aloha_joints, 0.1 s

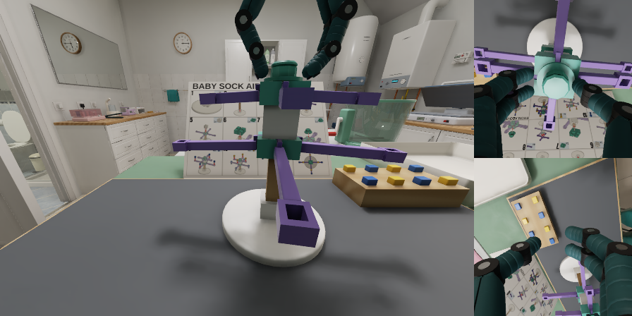R joints 98 87 -57 93 107 -113 -130, 434 -384 312, 0 -1 -100, -96 29 0, 27, tips 0 -23 145, 12 22 147, -12 22 146. L joints 136 31 -99 82 -50 79 153, 425 -62 253, -1 -1 -100, 11 99 -1, 44, tips 0 31 146, 12 -30 147, -12 -30 146. Torso joints 470. Base. Head 0 20. Camera 201 0 211, 94 0 -34, 0 -100 0
[2.375, 0.533, -1.733, 1.423, -0.868, 1.371, 2.675, 0.35, 0.000, 0.031, 0.146, 0.012, -0.030, 0.147, -0.012, -0.030, 0.146, 1.712, 1.526, -0.987, 1.621, 1.862, -1.964, -2.268, 0.22, 0.000, -0.023, 0.145, 0.012, 0.022, 0.147, -0.012, 0.022, 0.146, 0.470, 0.000, 0.000, 0.000, 0.000, 0.351]

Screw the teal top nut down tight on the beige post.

[2.378, 0.531, -1.736, 1.420, -0.865, 1.373, 2.693, 0.35, 0.000, 0.032, 0.146, 0.012, -0.030, 0.147, -0.012, -0.030, 0.146, 1.712, 1.527, -0.987, 1.621, 1.862, -1.964, -2.268, 0.21, 0.000, -0.023, 0.145, 0.012, 0.022, 0.147, -0.012, 0.022, 0.146, 0.470, 0.000, 0.000, 0.000, 0.000, 0.351]
